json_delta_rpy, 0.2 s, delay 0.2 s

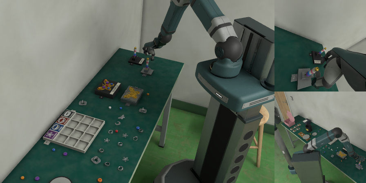R 113 -574 108, 0 -5 -100, 7 -100 5, 19, tips 17 23 106, 17 71 108, 6 43 74. Base. Camera 965 846 1083, -39 -70 -60, -89 45 6

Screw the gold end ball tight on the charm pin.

{"arm": {"position": {"x": 0.8, "y": 1.2, "z": 7.2}}}
